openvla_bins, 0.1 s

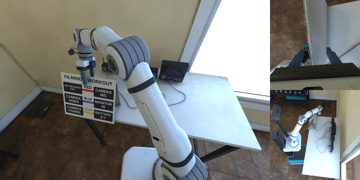R -267 -60 655, -7 87 49, 20 -47 86, 70. Base. Camera 1520, 0 -66 -75

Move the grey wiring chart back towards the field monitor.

128 131 130 128 128 128 162 128 128 128
